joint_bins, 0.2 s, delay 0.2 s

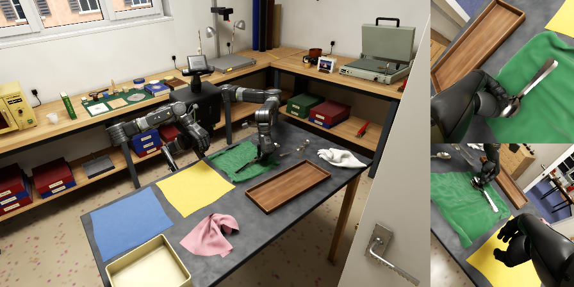R joints 123 68 -84 138 87 -79 53, 385 -196 116, 0 0 -100, 94 33 0, 21, tips 15 29 124, 21 64 125, 4 65 125, -12 65 121, -28 66 110. L joints 105 20 -85 80 85 -82 45, 564 29 36, -35 2 -94, -90 28 34, 0, tips 19 -44 122, 21 -55 126, 7 -52 125, -11 -43 56, -22 -42 51. Torso joints 177. Base. Camera 1319 -738 823, -70 46 -54, 59 80 -8

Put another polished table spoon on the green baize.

128 128 128 128 128 128 128 54 128 128 128 128 128 128 128 128 128 128 128 128 128 128 128 128 128 128 129 128 128 127 0 128 128 128 128 128 128 128 128 128 128 128 128 128 128 128 128 128 128 128
